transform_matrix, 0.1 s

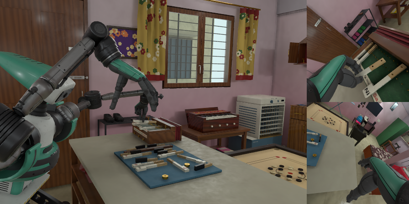R 481 -240 359, 0 0 -100, 100 0 0, 96, tips 15 -12 123, 21 106 124, 4 106 125, -13 107 122, -28 104 102. L 483 661 129, -7 -3 -100, 31 -95 1, 10, tips 16 -34 125, 24 -59 126, 7 -59 126, -10 -42 59, -21 -40 54. Base. Camera 529 -940 466, 1 99 -13, 100 -1 2
right matrix: 0.000 1.000 -0.001 0.481 1.000 0.000 0.000 -0.240 0.000 -0.001 -1.000 0.359; gripper: 0.096; thumb: 0.015 -0.012 0.123; index: 0.021 0.106 0.124; middle: 0.004 0.106 0.125; ring: -0.013 0.107 0.122; little: -0.028 0.104 0.102
left matrix: 0.949 0.309 -0.065 0.483 0.308 -0.951 -0.035 0.661 -0.073 0.013 -0.997 0.129; gripper: 0.010; thumb: 0.016 -0.034 0.125; index: 0.024 -0.059 0.126; middle: 0.007 -0.059 0.126; ring: -0.010 -0.042 0.059; little: -0.021 -0.040 0.054
base: 0.000 0.000 0.000

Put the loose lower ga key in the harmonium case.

right matrix: 0.000 1.000 -0.002 0.482 1.000 0.000 0.000 -0.241 0.000 -0.002 -1.000 0.359
left matrix: 0.924 0.378 -0.062 0.480 0.377 -0.926 -0.030 0.699 -0.069 0.004 -0.998 0.126; gripper: 0.000; thumb: 0.017 -0.041 0.123; index: 0.023 -0.054 0.125; middle: 0.006 -0.056 0.124; ring: -0.010 -0.041 0.059
